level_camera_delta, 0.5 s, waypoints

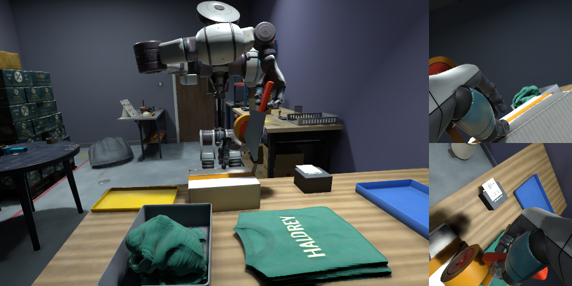R 184 86 891, -42 78 -46, 84 53 13, 15, tips 26 40 154, 29 78 154, 6 73 151. L 29 339 943, -20 62 -76, 15 79 60, 13, tips 21 -41 153, 30 -75 154, 6 -75 155. Base. Camera 473, -1 26 97, 100 3 0

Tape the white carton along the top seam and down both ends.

R500498499500500501485t497528489i500485495m500492496 L500510500501500500529t501529503i500500500m500500499 B500500500
